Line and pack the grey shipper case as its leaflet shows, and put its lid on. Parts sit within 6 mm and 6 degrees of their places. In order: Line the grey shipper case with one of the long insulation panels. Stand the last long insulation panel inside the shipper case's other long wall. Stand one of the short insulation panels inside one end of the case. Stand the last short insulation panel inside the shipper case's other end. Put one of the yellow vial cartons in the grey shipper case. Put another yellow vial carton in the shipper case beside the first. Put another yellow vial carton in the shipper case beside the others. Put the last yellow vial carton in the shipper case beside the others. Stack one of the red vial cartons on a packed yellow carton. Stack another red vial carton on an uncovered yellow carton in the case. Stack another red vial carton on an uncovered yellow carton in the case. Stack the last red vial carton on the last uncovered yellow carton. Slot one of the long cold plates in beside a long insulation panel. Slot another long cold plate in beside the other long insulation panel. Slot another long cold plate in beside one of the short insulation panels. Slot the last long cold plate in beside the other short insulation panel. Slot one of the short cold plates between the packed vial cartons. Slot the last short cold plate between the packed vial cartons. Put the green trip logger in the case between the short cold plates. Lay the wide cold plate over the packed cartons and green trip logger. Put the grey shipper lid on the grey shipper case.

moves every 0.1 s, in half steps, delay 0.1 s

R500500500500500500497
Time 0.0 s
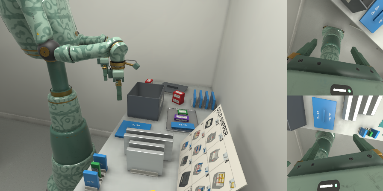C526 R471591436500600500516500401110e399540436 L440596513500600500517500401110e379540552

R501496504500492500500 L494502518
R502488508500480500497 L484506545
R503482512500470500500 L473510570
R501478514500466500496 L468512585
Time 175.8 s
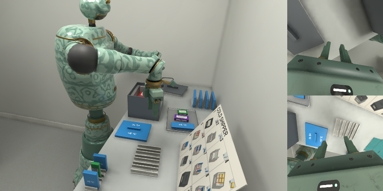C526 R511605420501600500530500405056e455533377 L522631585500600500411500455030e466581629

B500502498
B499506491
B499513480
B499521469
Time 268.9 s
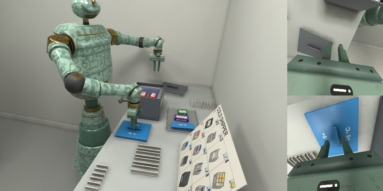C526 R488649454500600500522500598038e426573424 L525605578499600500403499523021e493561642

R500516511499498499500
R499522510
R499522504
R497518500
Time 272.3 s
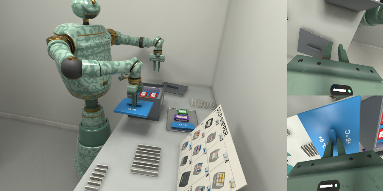C526 R490613460500600500532500595013e429552421 L525605578499600500403499523021e493561642

R522472552500538500500
R523482551500538500500
R522488552500538500500
R522490552499538499500
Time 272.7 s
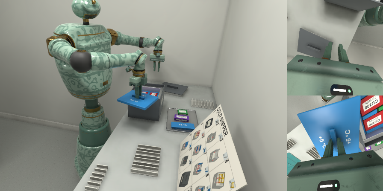C526 R494609470500600500557501582013e437547427 L525605578499600500403499523021e493561642

R523492553499538499500
R522492552500538500500
R522492552501538499500
R521492551501538499500
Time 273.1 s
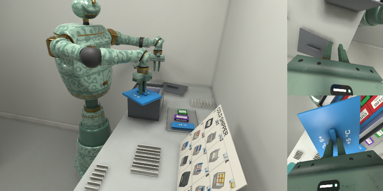C526 R500609481500600500578500563013e445545435 L525605578499600500403499523021e493561642

R521492551500538500500
R522490552500538500500
R522490552499538499500
R521492551499538499500
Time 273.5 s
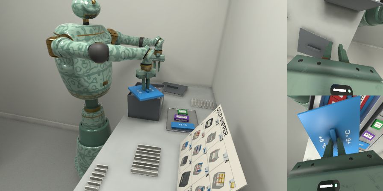C526 R504608492500600499592501538013e451542444 L525605578499600500403499523021e493561642

R522492552501538499500
R522492552501538499500
R522492552500538500500
R519492552500538500500
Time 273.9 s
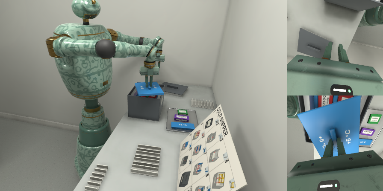C526 R509607503499600500599501511013e457540455 L525605578499600500403499523021e493561642

R521490551500538500500e518482556
R521492551500536500500
R518500542500530497500
R512508531500522497500
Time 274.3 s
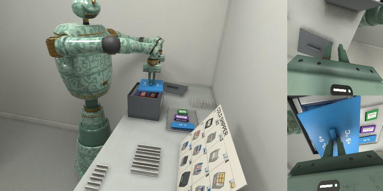C526 R514606513499600500599500485013e460538467 L525605578499600500403499523021e493561642

R506506514500512500500
R501500504500504500500
hold
hold
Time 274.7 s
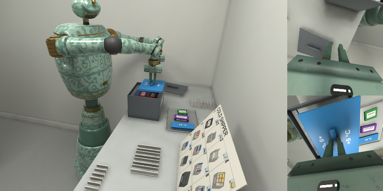C526 R515608515500600500598500479013e461539469 L525605578499600500403499523021e493561642

R480506503500500500500
R462516505
R458522504501502501500
R465526502
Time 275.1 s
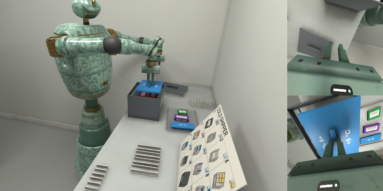C526 R509611516500600500598500479013e460539466 L525605578499600500403499523021e493561642

R479532505
R492536503
R499538501
R499538499
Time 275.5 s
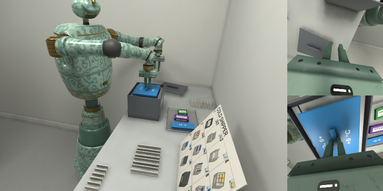C526 R507619516499600500598501478013e460544465 L525605578499600500403499523021e493561642

R499534499
R499528501
R499522501
R499516501
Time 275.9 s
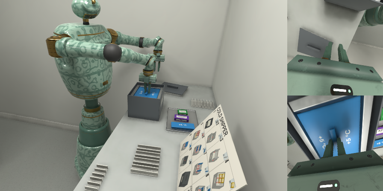C526 R507626516499600500598501478013e460548466 L525605578499600500403499523021e493561642

R499508499
hold
R497498500
hold
R499500501500500500522 L501500501500498500500
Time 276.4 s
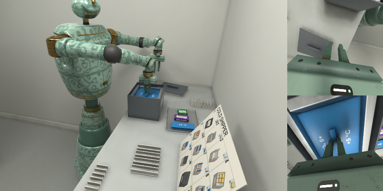C526 R507627516500600500598500478013e460549466 L525605578499600500403499523021e493561642

L513510510500488500500
R499498499 L526520519500476500504
R499486499 L537526528500466500500
R500468500 L540530530500462500500
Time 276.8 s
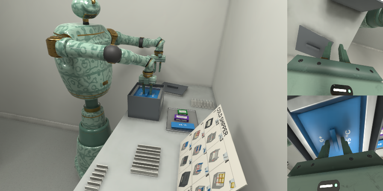C526 R506627516500600500598500478035e460549466 L528608581499600500401499511025e493562643

R499444499 L542530532501462499500
R494430492500504500500e494446483 L543530533501460499504
R477444458500514500500 L544532532501460499500
R458466426500524500500 L543532530501460499500
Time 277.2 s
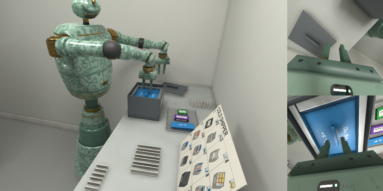C526 R506615515500600500597500476035e459539461 L538615588499600500402499482029e492564643

R448482405500532500500 L541530529500462497500
R445488399500534500500 L543530530500460497504
R443492401500534503500 L544530532501460499500
R445492402500534503500 L543530530501460499500
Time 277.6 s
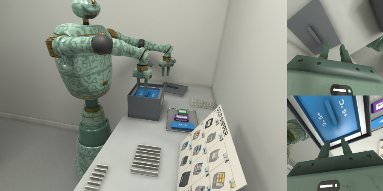C526 R495612496501600501590499455035e448533441 L547622594499600500411499455033e493566641

R445492399499534501500 L543530530501460499500
R443492400499534501500 L543530530500462497505
R443490400499534501500e424478435 L543530530500462497500
R443490400499534501500 L544532532501460499500
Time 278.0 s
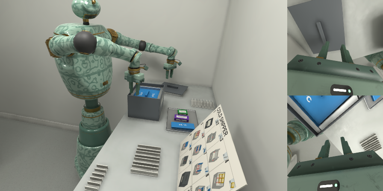C526 R484610475501600500576500435035e433529426 L556629601500600500427500432038e495569637

R443492401499534501500 L544536532500460500500
R445492402500534503500 L541542529500462497500
R445492399500534500500 L531552522500472497500
R443492400500534500500 L519556512501484499503
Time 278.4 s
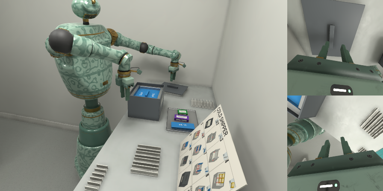C526 R473608455501600501558500418035e414528414 L565637608500600500449500414038e498572630

R445492402499532501500 L509538506501492499500
R446492403499532501500e409522473
R453492416499528501500e422528480
R461494434499522501500e439518488
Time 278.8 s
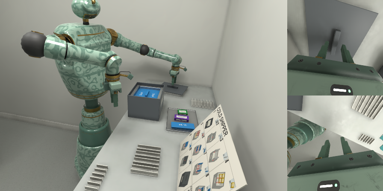C526 R462606435501600500538500407035e395532408 L567644609500600500454500411041e499574627

R480498464499512501500e469508495
R493500487
R499500499499502501500
hold
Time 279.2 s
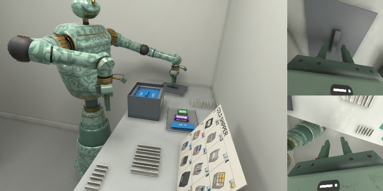C526 R458605428501600500530500405035e390533407 L567644609500600500454500411041e498574627

hold
hold
hold
L492512503
L483524506499498499500
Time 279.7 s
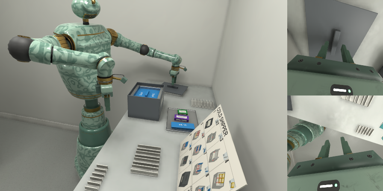C526 R458606428500600500530500405035e391533407 L567644609500600500454500411041e498575627

L486532506
L494530503
L499524499
L501514499
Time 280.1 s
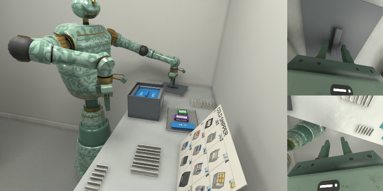C526 R458605428500600500530500405035e391533407 L565651610501600500455500411041e497577627

hold
hold
hold
L500500500500500500492
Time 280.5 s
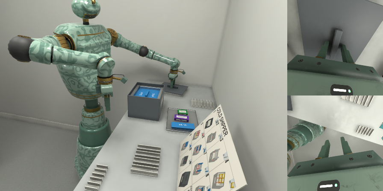C526 R458605428500600500530500405035e391533407 L565652609501600500455500411041e497577627

hold
L499498501500500500492
L499498501
L499500501500500500492
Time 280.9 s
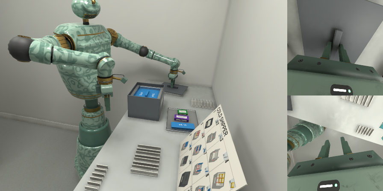C526 R458606428500600500530500405035e391533407 L565652610501600500455500411025e497577627

L499500499
L499500499500500500492
hold
hold
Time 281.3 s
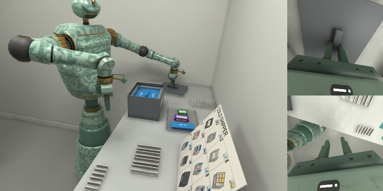C526 R458606428500600500530500405035e391533407 L565652609501600500455500411018e497577627

hold
L500474500
L499444499
L494414489500504500500
L485400472500510500500
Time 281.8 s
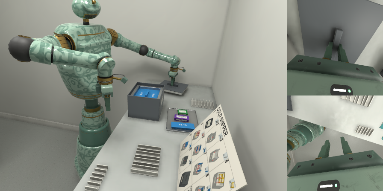C526 R458606428500600500530500405035e391533407 L564642609501600500454500411018e496574631

L475400451500520500500
L466410434499526501500
L461420423499530501500
L456426419500532500500
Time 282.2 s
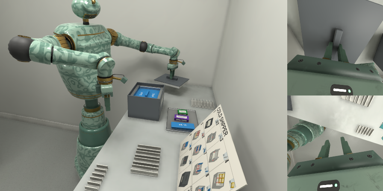C526 R458606428500600500530500405035e391533407 L558624596500600500439500420018e497568635

L456430416500534500500
L455432414499536501500
L453438410499536501500
L452444409500536500500
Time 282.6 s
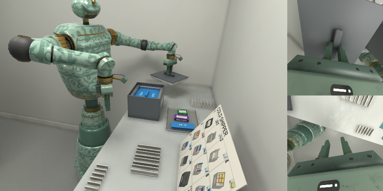C526 R458606428500600500530500405035e391533407 L549611578500600500421500438018e500564631

L450450405500536500500
L449456403499538501500
L449466400499540501500
L447472402500540500500
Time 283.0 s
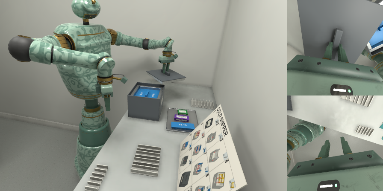C526 R458606428500600500530500405035e391533407 L538603559500600500408500462018e505561621

L446480400500540500500
L446488400500540500500
L446496400499538501500e513510421
L447500402497538500500e507516418
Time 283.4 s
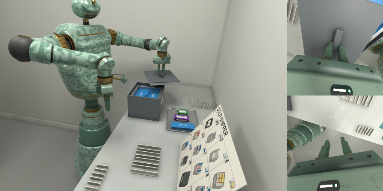C526 R458606428500600500530500405035e391533407 L527600538500600501401500490018e509561605

L447506402497540500500e501518415
L450508407500538500500e496516415
L458516423500530500500e492518428
L468520444500522500500
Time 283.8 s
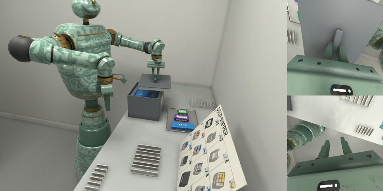C526 R458606428500600500530500405035e391533407 L517603518500600501401500516018e509565588

L483514472500512500500
R500498503
hold
hold
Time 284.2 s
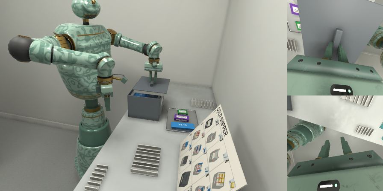C526 R458605428500600500530500405035e391533407 L515605515500600501402500521018e508566584

L479506507497500500500
L461514512
L458518515
L466518512
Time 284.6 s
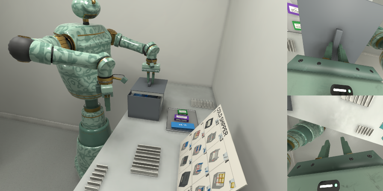C526 R458605428500600500530500405035e391533407 L509608517500600499402500521018e507568587

L480518506
L492518503500500500500
L499518501
L500518500
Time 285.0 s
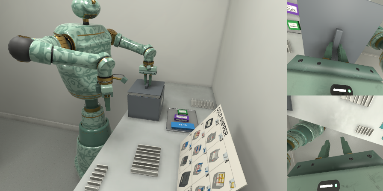C526 R458606428500600500530500405035e391533407 L507612517500600499402500521018e507571588

L500520500e492524500
L499518501
L499510501
hold
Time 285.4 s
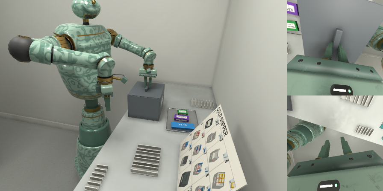C526 R458605428500600500530500405035e391533407 L507616517500600499402500521018e505575588

hold
hold
L500498500
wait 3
L499500501500500500520
hold
hold
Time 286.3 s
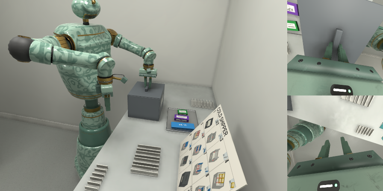C526 R458605428500600500530500405035e391533407 L507616517500600499402500521038e505575588

hold
L500492500
L500476500
L500460506500500500503
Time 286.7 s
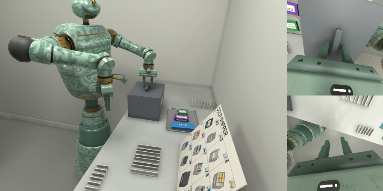C526 R458606428500600500530500405035e391533407 L507614517500600499402500521038e506573588

L505456524
L512462548500500500508
L520476575
L526486592499500501505e497496586
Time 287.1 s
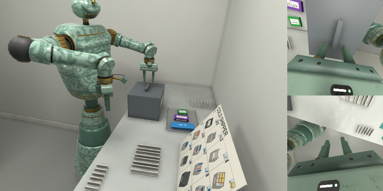C526 R458606428500600500530500405035e391533407 L509606526500600499402501521046e508567597

L527488599e490500591
L527490599501500501506
L527490599
L527490599501502501505
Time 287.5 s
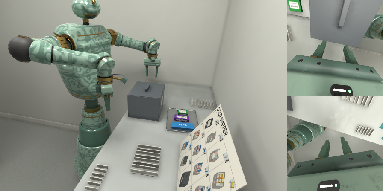C526 R458605428500600500530500405035e391533407 L515604547500600499402500521057e505566617

L527490599
L526490597503500500505e466492578
L526490597
L526492592500500500503
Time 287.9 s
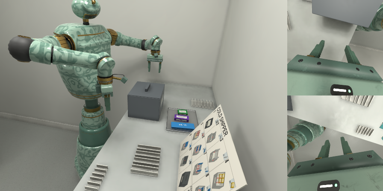C526 R458605428500600500530500405035e391533407 L521602567500600499402500522067e498564634

L521492576500500500500
L515494554
L508496527
hold
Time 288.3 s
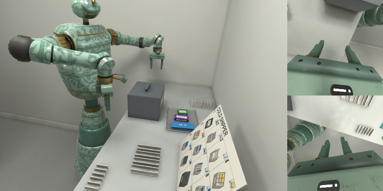C526 R458605428500600500530500405035e391533407 L524601579500600499402500522070e493561643

hold
L499500499
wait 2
L499500499
hold
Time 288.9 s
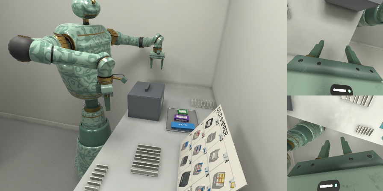C526 R458605428500600500530500405035e391533407 L524601579500600500402500522070e493561643

hold
hold
hold
hold
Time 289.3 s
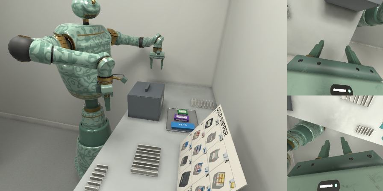C526 R458605428500600500530500405035e391533407 L524601579500600500402500522070e493562642

hold
hold
hold
hold
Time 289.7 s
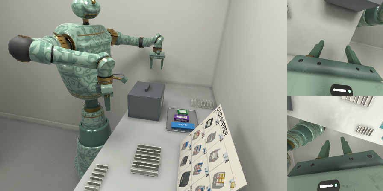C526 R458605428500600500530500405035e391533407 L524601579500600500402500522070e493562642

done
